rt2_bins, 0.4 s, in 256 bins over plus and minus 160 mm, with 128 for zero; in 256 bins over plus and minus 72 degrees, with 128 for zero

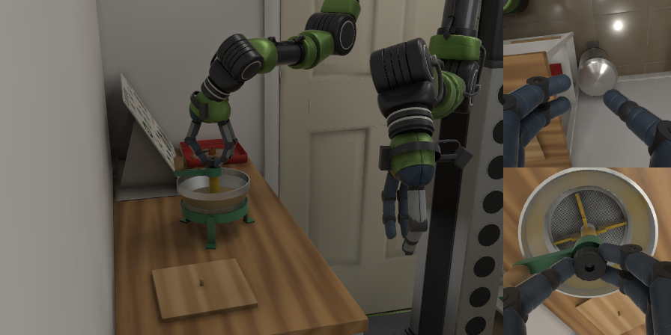R 587 105 172, 0 0 -100, -88 47 1, 18, tips 0 -18 143, 12 18 146, -12 17 145. L 383 611 209, 0 0 -100, 17 99 0, 30, tips 0 24 146, 12 -23 147, -12 -23 147. Base. Camera 737 1267 569, -19 -92 -34, -98 20 -1

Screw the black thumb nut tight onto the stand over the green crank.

0 128 128 141 128 128 129 200 128 110 135 128 145 134 128 144 133 128 128 128 128 128 128 195 128 128 128 128 128 128 128 128 128 128 128 128
